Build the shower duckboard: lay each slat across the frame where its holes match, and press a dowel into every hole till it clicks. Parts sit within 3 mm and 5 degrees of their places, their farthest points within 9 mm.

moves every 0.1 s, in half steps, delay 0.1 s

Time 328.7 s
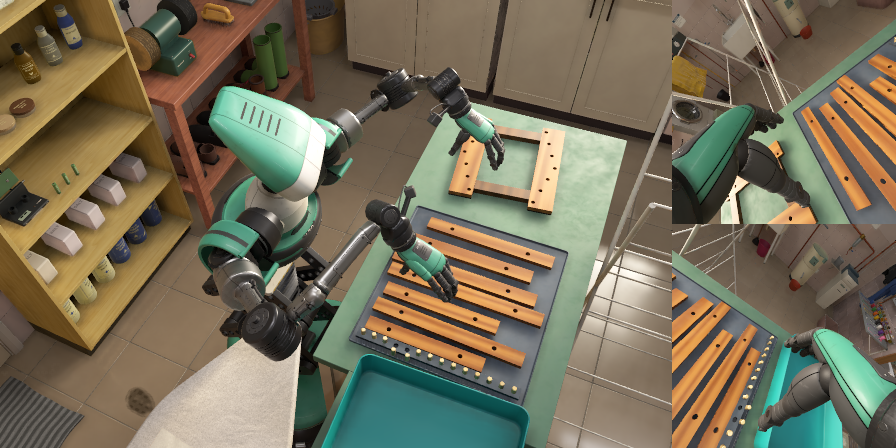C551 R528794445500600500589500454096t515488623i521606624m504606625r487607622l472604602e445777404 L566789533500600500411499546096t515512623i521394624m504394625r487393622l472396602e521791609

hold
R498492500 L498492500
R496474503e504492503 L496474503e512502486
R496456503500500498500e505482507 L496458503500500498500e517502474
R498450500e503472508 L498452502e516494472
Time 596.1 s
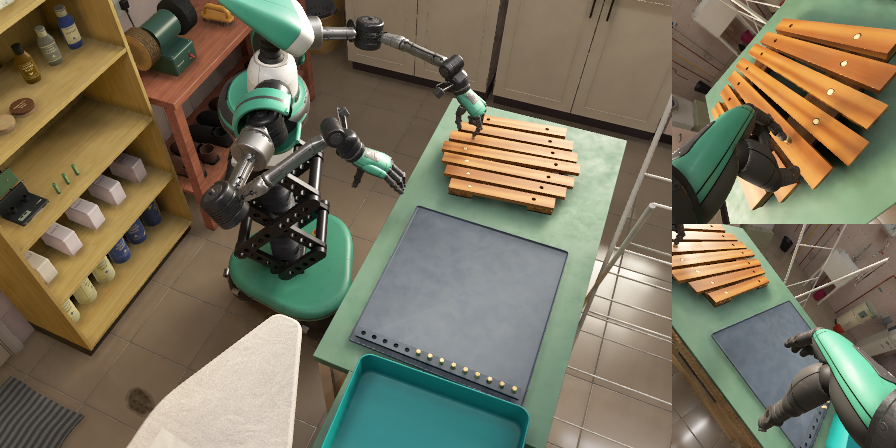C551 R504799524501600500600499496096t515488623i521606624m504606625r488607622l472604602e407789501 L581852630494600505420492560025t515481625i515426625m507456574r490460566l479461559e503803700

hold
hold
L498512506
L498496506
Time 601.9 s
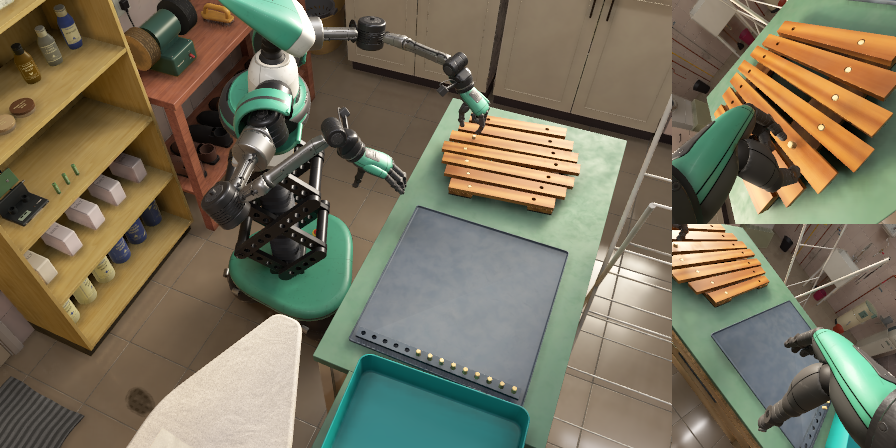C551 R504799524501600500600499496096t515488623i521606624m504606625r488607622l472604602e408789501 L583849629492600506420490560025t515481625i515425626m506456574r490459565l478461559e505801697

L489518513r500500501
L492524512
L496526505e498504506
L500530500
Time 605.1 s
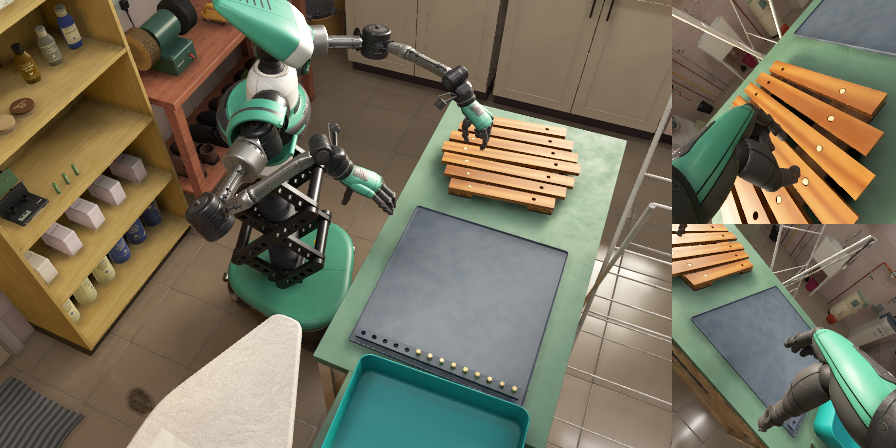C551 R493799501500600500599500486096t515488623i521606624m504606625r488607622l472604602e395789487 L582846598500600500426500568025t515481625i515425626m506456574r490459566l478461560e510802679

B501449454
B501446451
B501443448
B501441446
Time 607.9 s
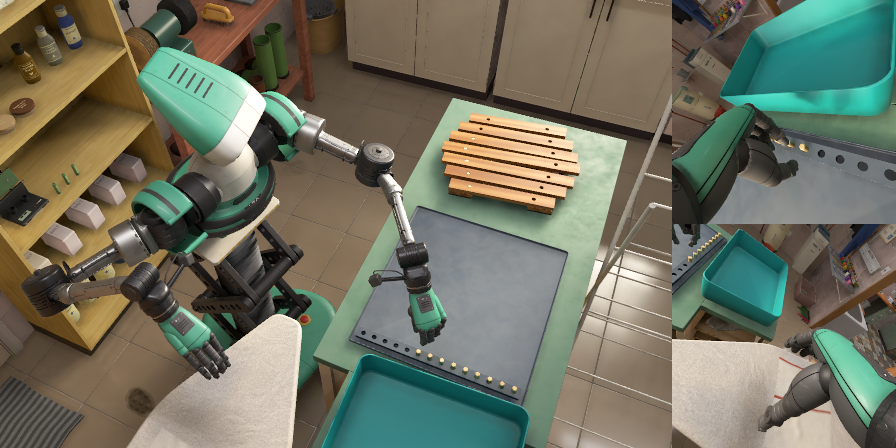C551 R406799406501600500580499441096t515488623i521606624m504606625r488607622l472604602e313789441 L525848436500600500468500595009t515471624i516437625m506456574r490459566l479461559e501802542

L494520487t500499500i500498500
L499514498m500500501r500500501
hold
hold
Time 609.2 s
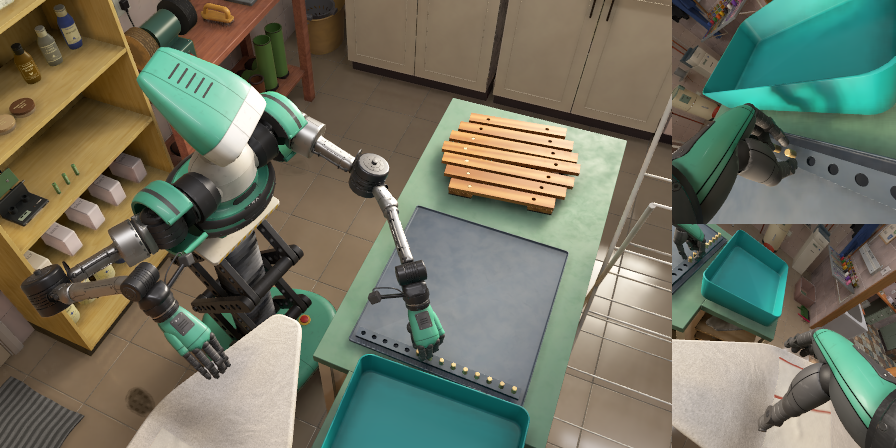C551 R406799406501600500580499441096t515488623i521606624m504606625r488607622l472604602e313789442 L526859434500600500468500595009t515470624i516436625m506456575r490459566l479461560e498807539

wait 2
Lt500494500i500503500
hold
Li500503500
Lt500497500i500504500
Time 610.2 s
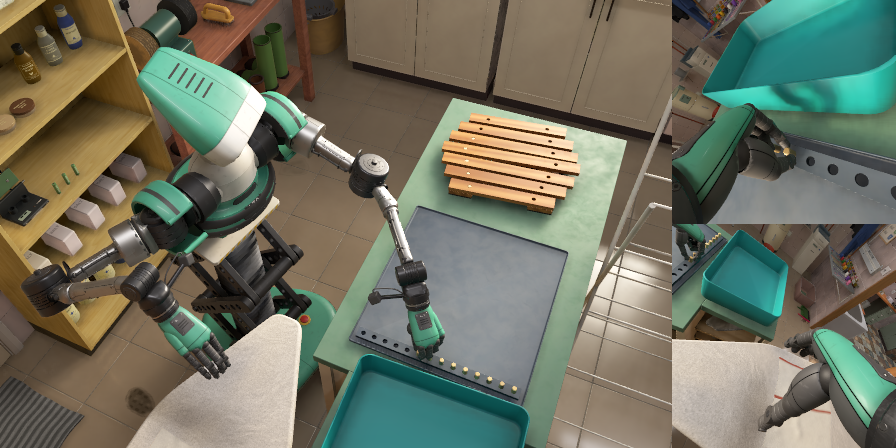C551 R406799406501600500580499441096t515488623i521606624m504606625r488607622l472604602e313789442 L526859434500600500468500595001t515465625i516441626m506456575r490459566l479461560e498807539

L501494502t500495499i500502500r500500497
L498480501i500503500m500500497l500500498
L500462500
L500448500t500497499i501504499r500500499e507472504
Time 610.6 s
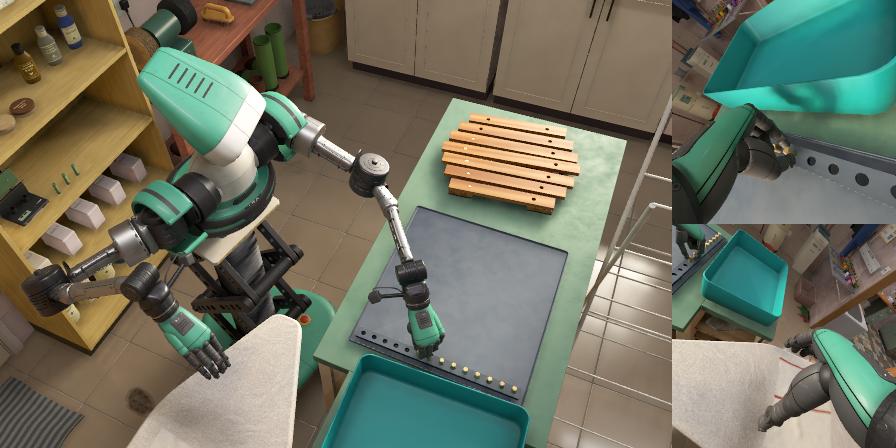C551 R406799406501600500580500441096t515488623i521606624m504606625r488607622l472604602e313789441 L525856434500600500468500595000t515463625i515440626m506456571r490460563l479461557e498806539

L501446502
L501452502
L500468500
hold
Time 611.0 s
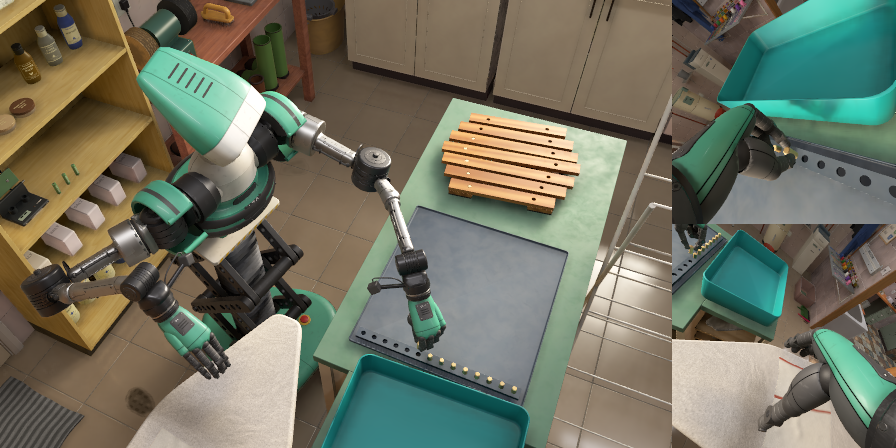C551 R406799406501600500580499441096t515488623i521606624m504606625r488607622l472604602e313789442 L526846434500600500468500595000t515463624i516440626m506456571r490460563l479461557e499801539

hold
hold
hold
B500502502
B500508506
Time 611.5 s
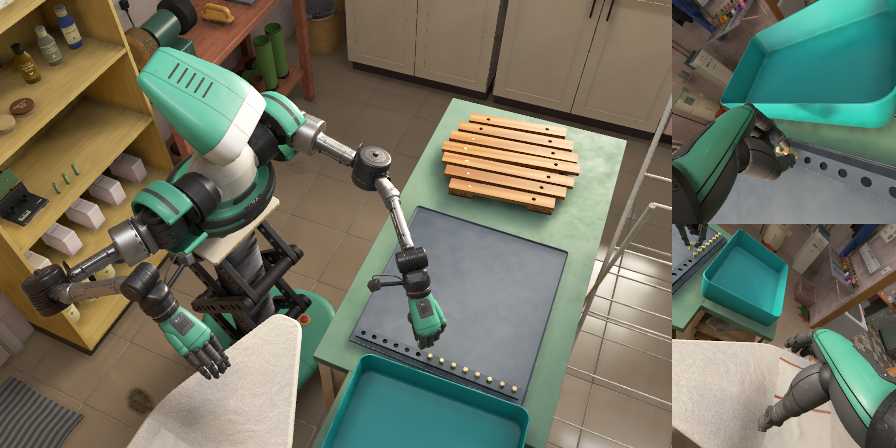C551 R406799406501600500580499441096t515488623i521606624m504606625r488607622l472604602e314789442 L525845434500600500468500595000t515463624i516440626m506456571r490460563l479461557e500801540

B499516512
B498524519
L507498509 B497532527
B497540533
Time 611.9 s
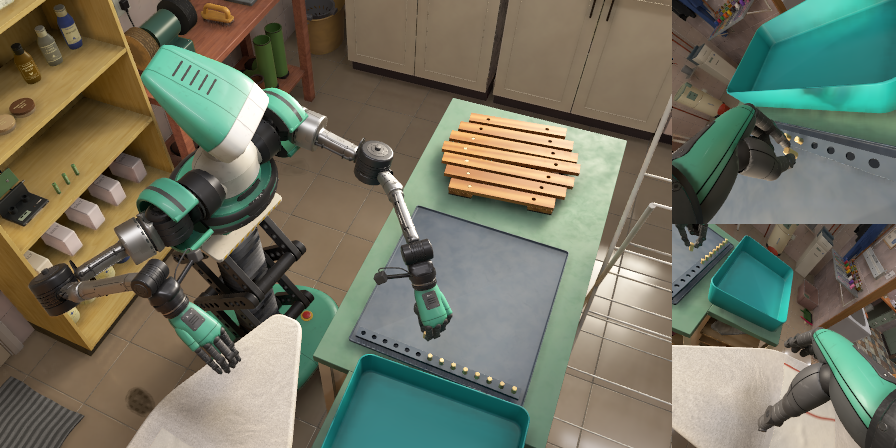C551 R416799412501600500583500444096t515488623i521606624m504606625r488607622l472604602e324789445 L533846445500600500464500593000t515463624i516440626m506456571r490460563l479461557e504801553

B496546538
B495552542
B494556546
B494560549
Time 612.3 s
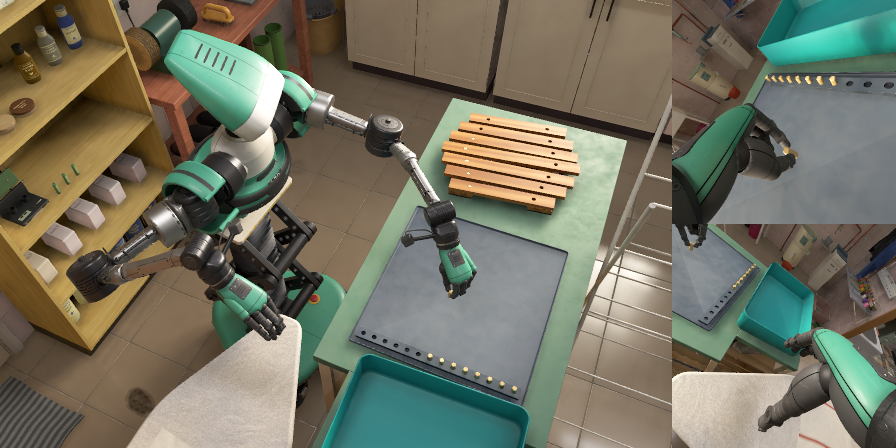C551 R440799433501600500589500454096t515488623i521606624m504606625r488607622l472604602e346789456 L554845480500600500453500588000t515463624i516440626m506456571r490460563l479461557e512801584

B494562552
B493564553
B493565553
B493565552
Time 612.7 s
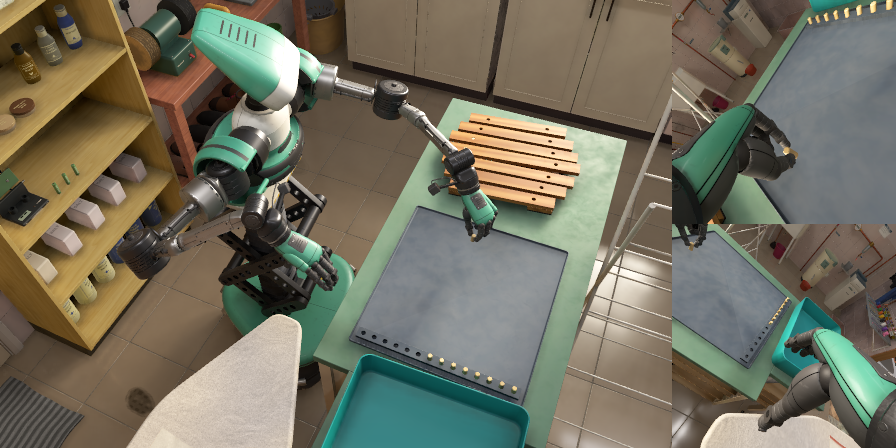C551 R469799465500600500595500468096t515488623i521606624m504606625r488607622l472604602e373789473 L574846528500600500441500580000t515463624i516440626m506456571r490460563l479461557e517801625

B494562551
B494559549
B495555546
B495550542
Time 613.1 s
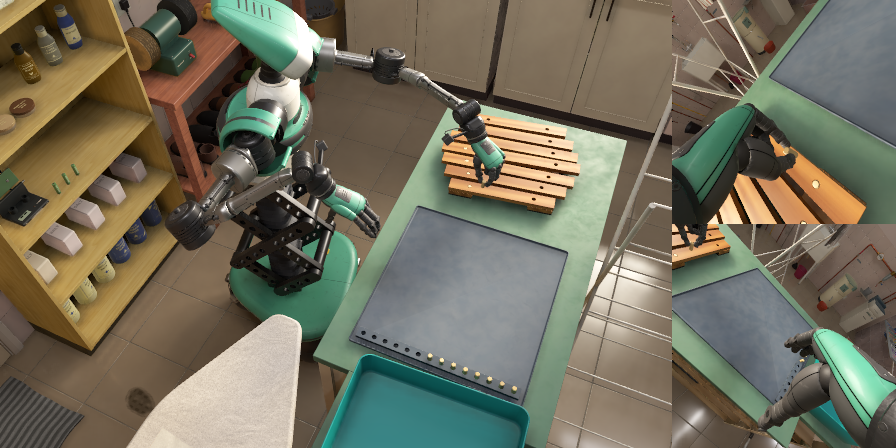C551 R492799500500600500598500482096t515488623i521606624m504606625r488607622l472604602e395789492 L586845577500600500429500571000t515463624i516440626m506456571r490460563l479461557e516801664

B496544537
B497538531
B498531524
B498522518
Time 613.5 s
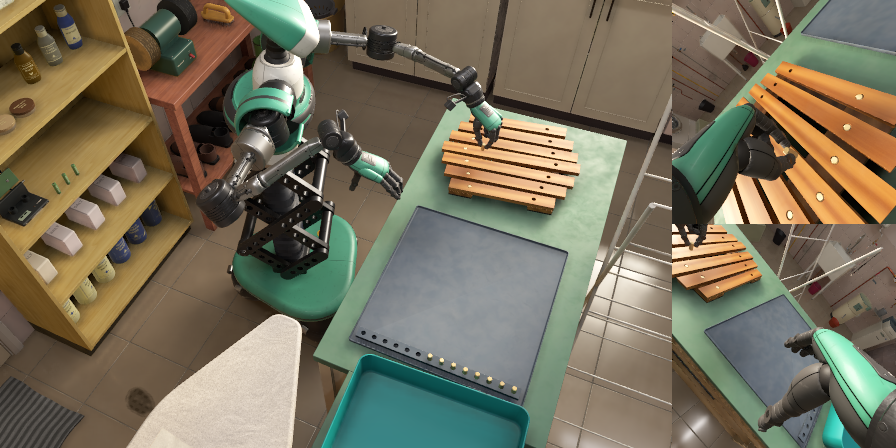C551 R504799525500600500600500493096t515488623i521606624m504606625r488607622l472604602e408789506 L590845612500600500422500563000t515463624i516440626m506456571r490460563l479461557e512801689

B499514512
hold
hold
L499500496
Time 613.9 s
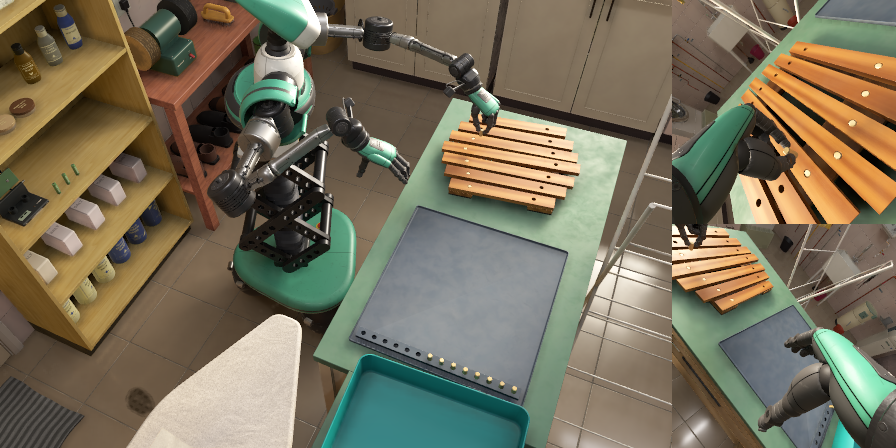C551 R507799533500600500600500495096t515488623i521606624m504606625r488607622l472604602e410789510 L591845622500600500421500561000t515463624i516440626m506456571r490460563l479461557e510801694

hold
hold
hold
L502496515498500499500
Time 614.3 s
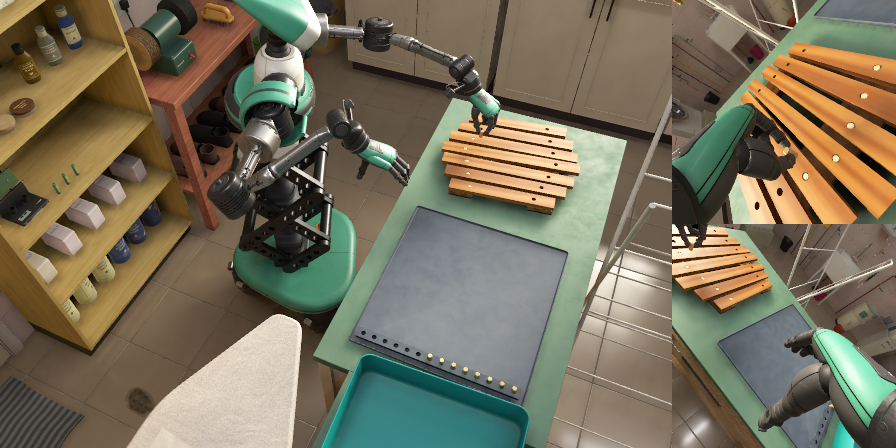C551 R507799532501600500600499495096t515488623i521606624m504606625r488607622l472604602e410789509 L591845621500600500421500561000t515463624i516440626m506456571r490460563l479461557e510801694

L504494528496500499500
L507492546493500496500
L510490562489498495500
L510492568489498495500
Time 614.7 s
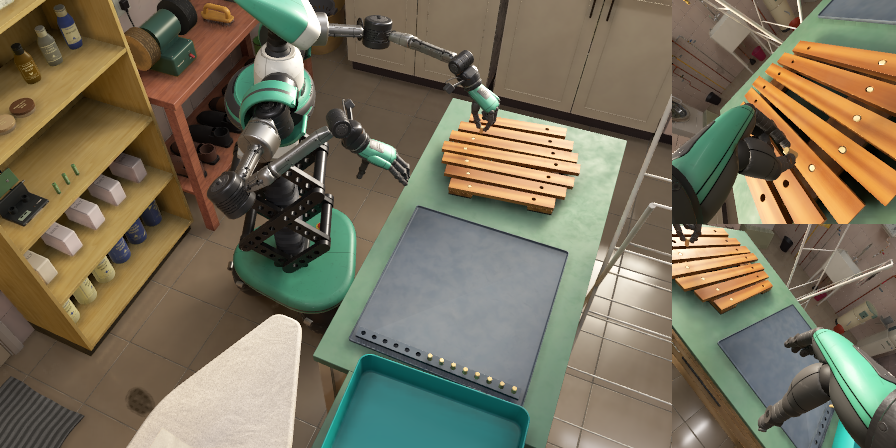C551 R507799532501600500600499495096t515488623i521606624m504606625r488607622l472604602e410789510 L592844628502600497421504561000t515463624i516440626m506456571r490460563l479461557e509802703

L508498561491500495500
L507508540
L503514518498500499500
L501512504
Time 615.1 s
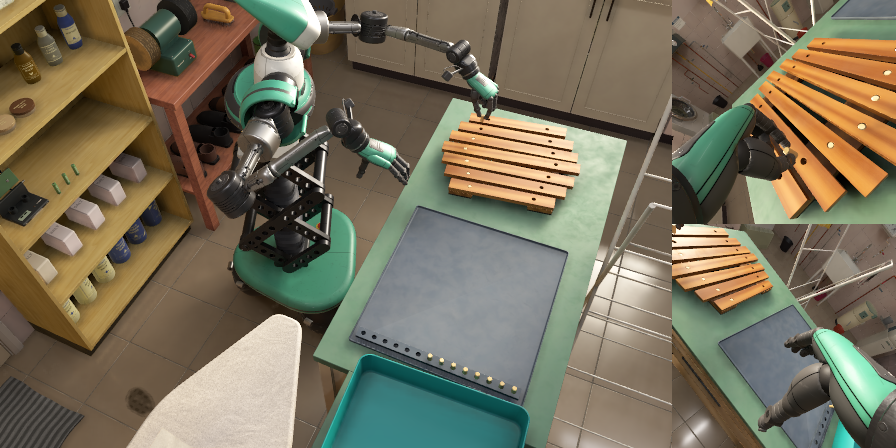C551 R507799532501600500600499495096t515488623i521606624m504606625r488607622l472604602e410789510 L593845639505599491421509560000t515463624i516440626m506456571r490460563l479461557e507805711

hold
L500500500
hold
hold
hold
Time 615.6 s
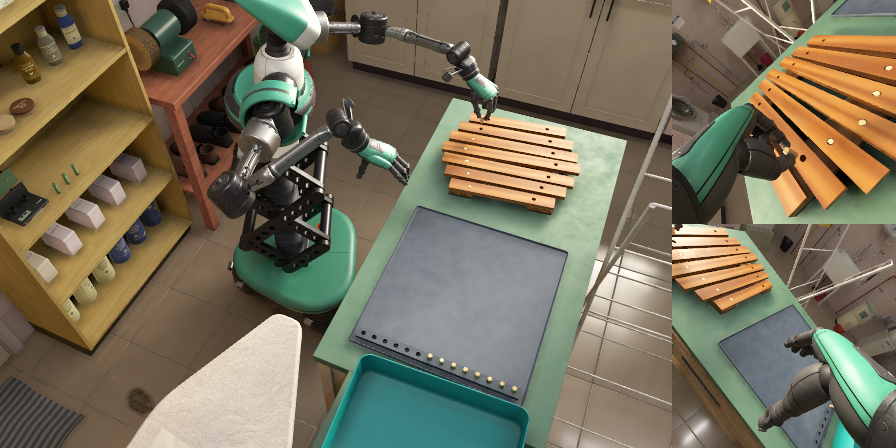C551 R507799532501600500600499495096t515488623i521606624m504606625r488607622l472604602e410789510 L594846639505599491420509560000t515463624i516440626m506456571r490460563l479461557e507805711

L499500497
hold
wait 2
L501514498498500499500
L503528499
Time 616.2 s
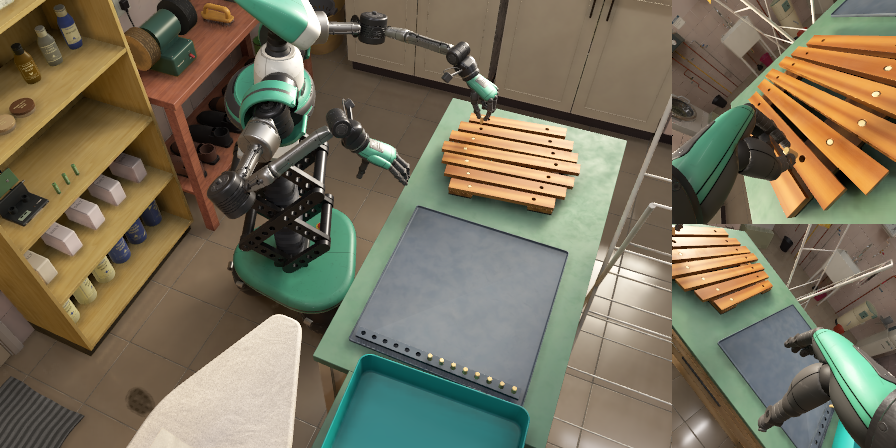C551 R507799532501600500600499495096t515488623i521606624m504606625r488607622l472604602e410789510 L593846639505599491420509560000t515463624i516440626m506456571r490460563l479461557e507806710

L501530498
L500522500
L500516500
L500514500
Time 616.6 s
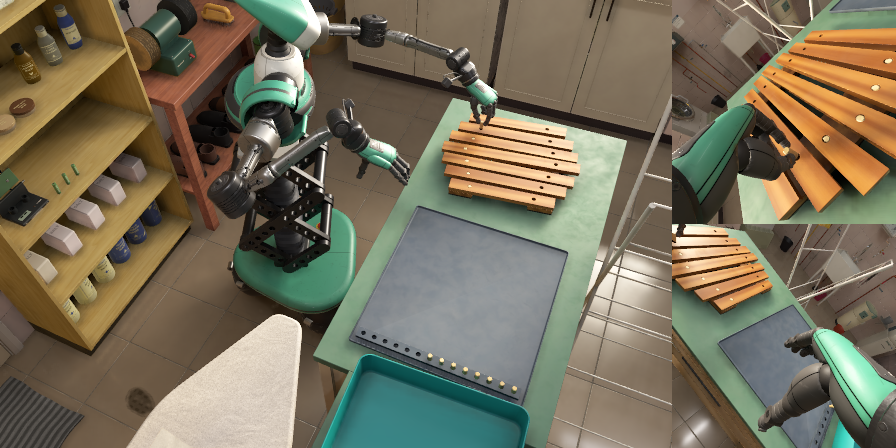C551 R507799532501600500600500495096t515488623i521606624m504606625r488607622l472604602e410789510 L594852638505599490420510560000t515463624i516440626m506456571r490460563l479461557e506808710

hold
hold
hold
L500506500
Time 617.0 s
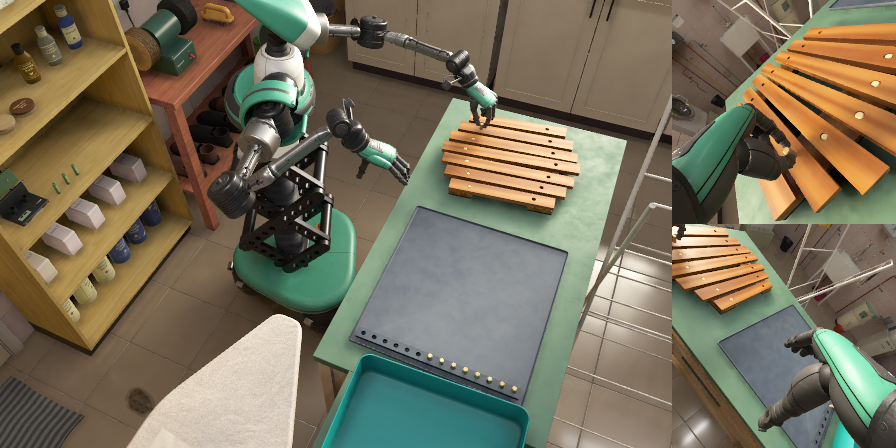C551 R507799532501600500600499495096t515488623i521606624m504606625r488607622l472604602e410789510 L594853638505599490420510560000t515463624i516440626m506456571r490460563l479461557e506809710

L499510502e502496501
L499510502
L501504504
L499504502
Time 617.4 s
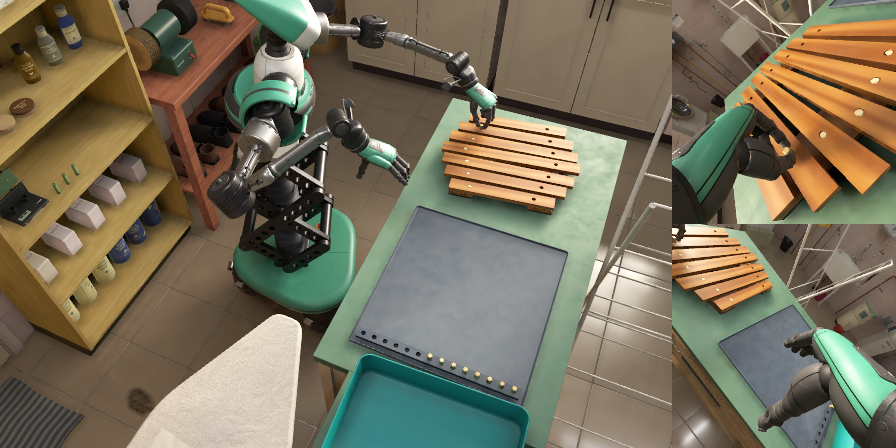C551 R507799532501600500600499495096t515488623i521606624m504606625r488607622l472604602e410789510 L594855639505599490421510560000t515463624i516440626m506456571r490460563l479461557e506808710

L500504500
hold
hold
L500502500t501499500i500502500
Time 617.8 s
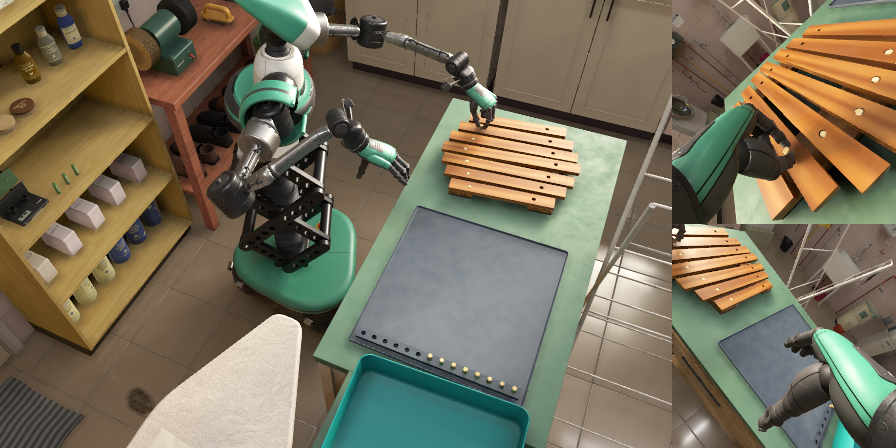C551 R507799532501600500600499495096t515488623i521606624m504606625r488607622l472604602e410789510 L594855639505599490420510560000t515463624i516440626m506456571r490460563l479461557e506808710

L500500500t500501500i500501500
Li500499500
L500498500t500502500i500498500
L498486499t500503500i500498500
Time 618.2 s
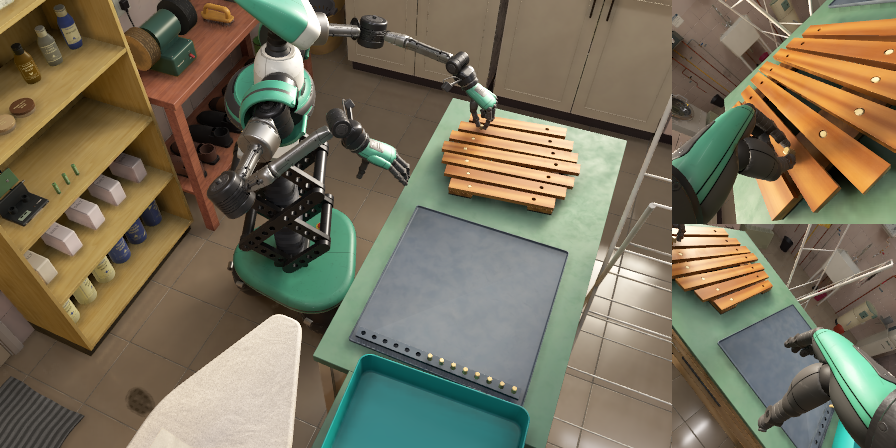C551 R507799532501600500600500495096t515488623i521606624m504606625r488607622l472604602e410789510 L594855639505599490420510560002t515464624i516438626m506456571r490460563l479461557e506808710

L497474501501500503500t500504500i500497500
L497474503508500507500t500509500i499493499m500500501r500500501l500500501
L494482505514500510500t500514500i499488499m500500502r500500502l500500502
L492488504515500513500m500500502
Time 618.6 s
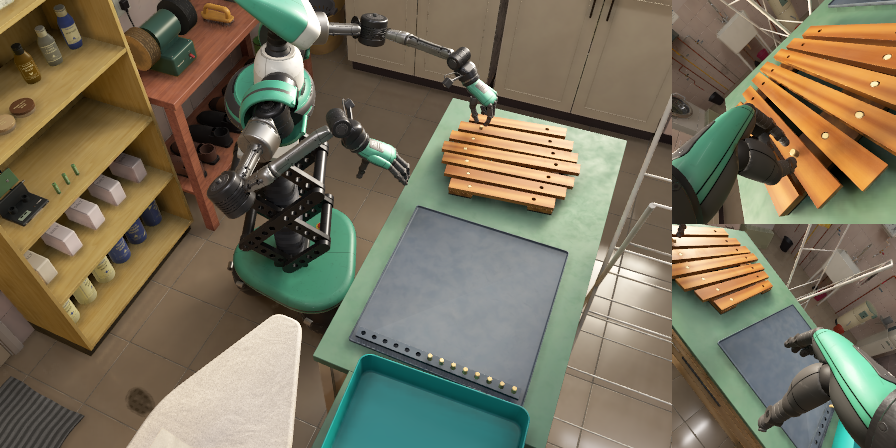C551 R507799532501600500600499495096t515488623i521606624m504606625r488607622l472604602e410789510 L593851639501600495420503560014t515473624i515431625m506456572r490460564l478461558e507805708

L491490503515500513500m500500502r500500502l500500502
L492490504514500510500m500500502
L493492502510502507500
L497496503506500506500
